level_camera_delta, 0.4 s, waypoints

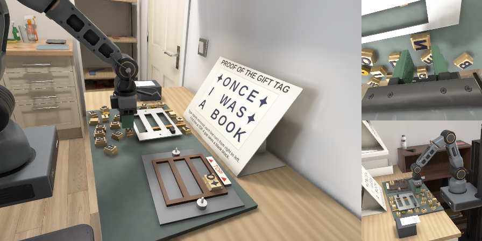R -159 352 663, 0 100 0, 37 0 -93, 34. Base. Camera 421, 4 45 89, 100 -8 0

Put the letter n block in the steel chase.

R507519503500499500500 B500500500
